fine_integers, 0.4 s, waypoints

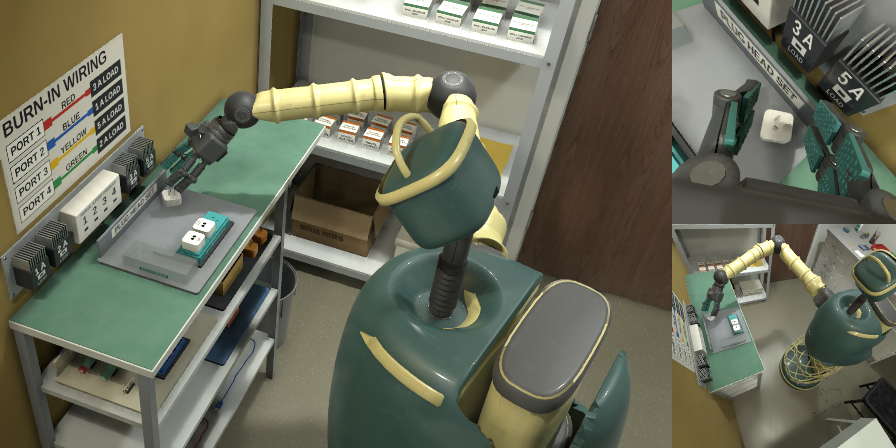R 850 -234 90, 44 55 -71, 79 -62 1, 58. Base. Camera -232 854 1203, 39 -67 -63, -82 -56 9
84994,-23440,9005,-23722,-11574,-9753,5809,0,0,0

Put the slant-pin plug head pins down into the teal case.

85148,-23648,4089,-22519,-12196,-10053,5810,-1,1,-1
